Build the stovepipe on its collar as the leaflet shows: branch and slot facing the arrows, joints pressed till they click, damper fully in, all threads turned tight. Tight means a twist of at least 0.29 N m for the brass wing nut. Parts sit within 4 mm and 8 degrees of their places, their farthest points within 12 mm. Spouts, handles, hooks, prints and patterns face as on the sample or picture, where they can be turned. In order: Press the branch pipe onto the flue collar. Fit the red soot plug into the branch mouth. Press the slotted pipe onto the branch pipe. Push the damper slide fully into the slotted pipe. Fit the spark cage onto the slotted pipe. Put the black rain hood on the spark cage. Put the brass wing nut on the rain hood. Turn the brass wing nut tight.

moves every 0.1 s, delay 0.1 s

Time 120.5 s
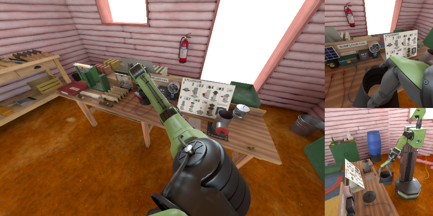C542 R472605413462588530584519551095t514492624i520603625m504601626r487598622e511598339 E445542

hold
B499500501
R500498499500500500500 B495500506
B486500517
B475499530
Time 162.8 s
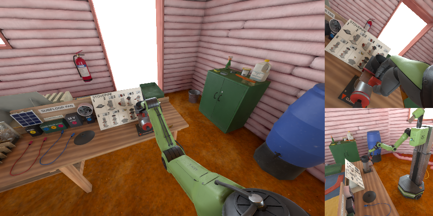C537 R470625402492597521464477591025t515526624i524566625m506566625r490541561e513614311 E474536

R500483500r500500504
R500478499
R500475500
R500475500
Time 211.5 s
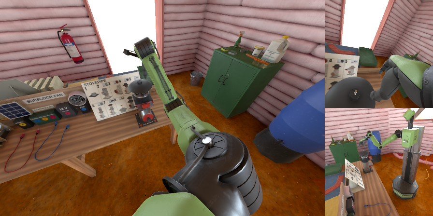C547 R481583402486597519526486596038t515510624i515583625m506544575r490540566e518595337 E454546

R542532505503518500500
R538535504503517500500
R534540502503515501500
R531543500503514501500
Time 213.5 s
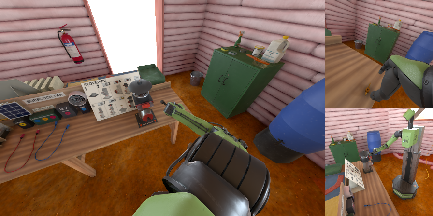C547 R527660391490595530581490558038t515510624i515583625m506544575r490540566e565615310 E454546

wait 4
R499499500
hold
hold
R500500500
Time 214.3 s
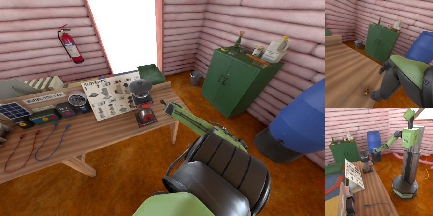C547 R527659391490595530581490558038t515510624i515583625m506544575r490540566e565615310 E454546

R499503502500500501500
R498507504499500501500
R496512507498500502500
R494518509498499503500
R494521509498499503500
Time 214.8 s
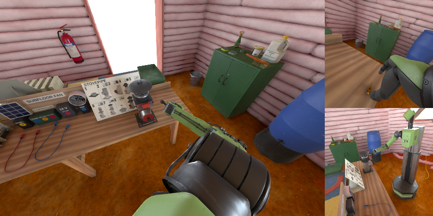C547 R526663393487595529581493558038t515510624i515583625m506544575r490540566e561617310 E454546

R497520505498500503500
R499518502498500502500
R500517501499500502500
R500514500499500502500
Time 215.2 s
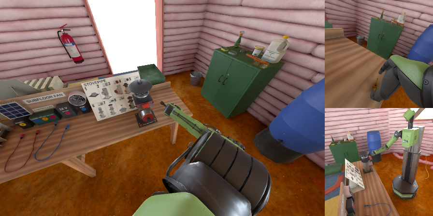C547 R524672395484595525581498559038t515510624i515583625m506544575r490540566e557619310 E454546

R500510500
R500506500
hold
R500500500500500500500
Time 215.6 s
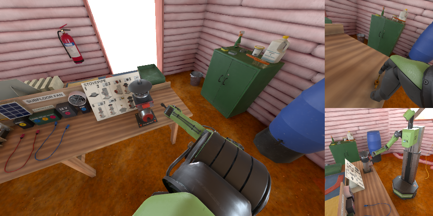C547 R524676396482595525581500559038t515510624i515583625m506544575r490540566e557620309 E454546

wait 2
Rt500506500i500495500
hold
Ri500495500
Rt500504500i500495500
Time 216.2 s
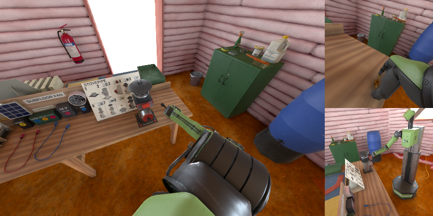C547 R524676396482595525581500559031t515515624i515579625m506544575r490540566e556620309 E454546

Rt500503500i500495500
Rt500503500i500495500
Rt500504500i500495500
Rt500499500i500499500
Rt501504499i501496499m500500499r500500499
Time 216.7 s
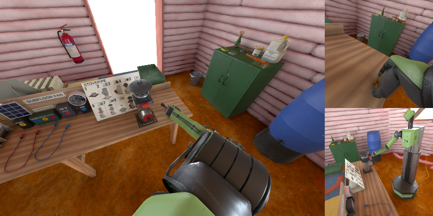C547 R524676396482595525581500559026t515518624i515574626m506544575r490540566e556620309 E454546

Rt501507499i501493499m500500497r500500497
hold
Rt500507499i500493499m500500497r500500497
Rm500500497r500500497
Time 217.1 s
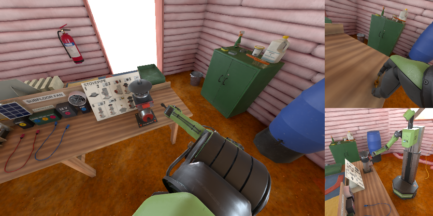C547 R524676396482595525581500559024t515519624i515573625m506544571r490540563e556620309 E454546

Rm500500497
Rm500500497r500500497
R500497499500501500500
R500491499500502500500m500500497r500501498
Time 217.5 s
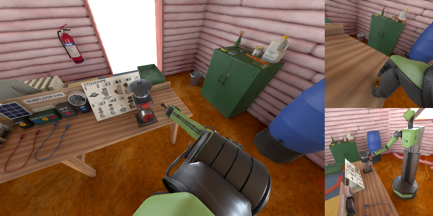C547 R524675395482595525581500558024t515519624i515573625m506544568r490540559e557620309 E454546

R499483500501504499500
R499475500501505499500
R499474500501506498500m500501498r500501499
R500479499501505499500
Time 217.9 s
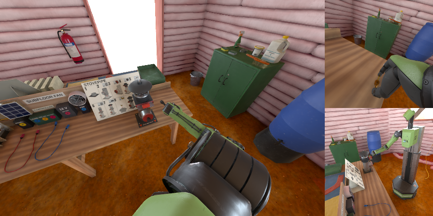C547 R524666396486595527585498552024t515519624i515573625m506544565r490542558e557618311 E454546

R500487499500503499500
hold
hold
hold
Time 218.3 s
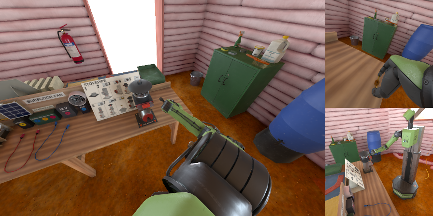C547 R524663395487595528587497550024t515519624i515573625m506545564r490542558e557617312 E454546

B499500496
B497500482
B495500463
B493500447
R502500499 B491501439
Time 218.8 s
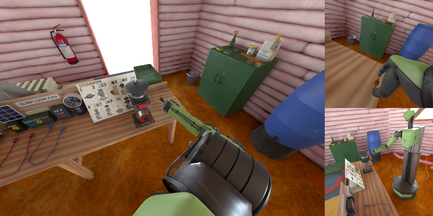C547 R525663395488595528587497550024t515519624i515573625m506545564r490542558e560617311 E454546

B491500440
B492500450
B495500465
B498500483
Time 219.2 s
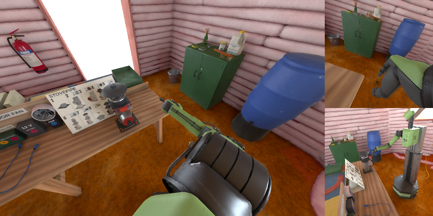C547 R524663395487595528587497550024t515519624i515573625m506545564r490542558e556618312 E454546

R498499501
hold
hold
hold
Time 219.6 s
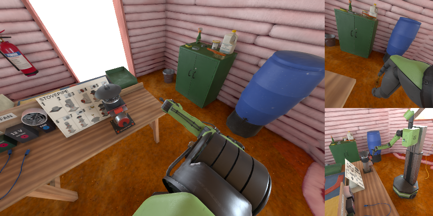C547 R524663395487595528586497550024t515519624i515573625m506545564r490542558e557617312 E454546

hold
E507498
E529490
E560479
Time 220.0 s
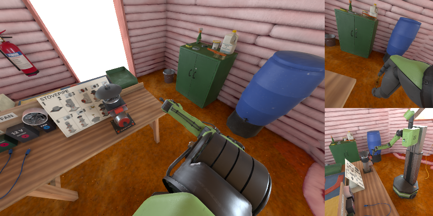C546 R527663395488595528587497549024t515519624i515573625m506545564r490542558e558618311 E454546

E587470
E597466
E586470
E557480
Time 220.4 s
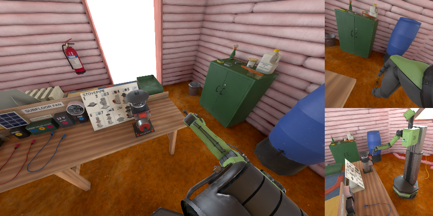C540 R581666376498595530599497517024t515519624i515573625m506545564r490542558e582620287 E474539

hold
hold
hold
hold
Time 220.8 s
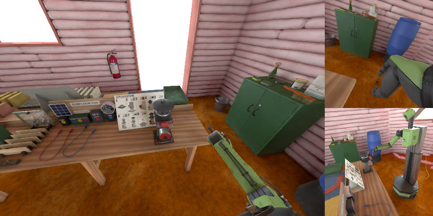C537 R601667362502595530600497502024t515519624i515573625m506545564r490542558e590621274 E482536

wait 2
R495496503500499500500
R490491507499497501500
R481483513498495501500
R475476518497493502500
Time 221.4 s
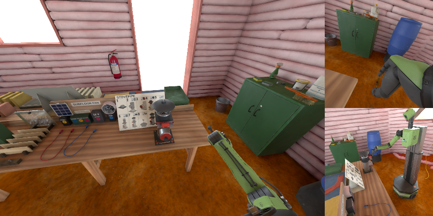C537 R600665364501595530600498504024t515519624i515573625m506545564r490542558e589621275 E482536

R469469521497491502500
R467466522497490502500
R466465522497489503500
R465463521498488503500
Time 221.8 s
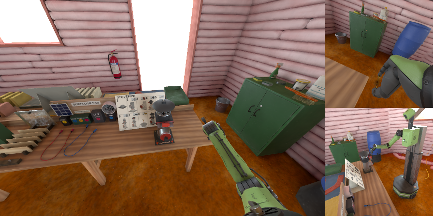C537 R586651373494597525598502518024t515519624i515573625m506545564r490542558e581621287 E482536

R465463520498488503500
R466463519498488503500
R465463518498487503500
R464463517499486503500
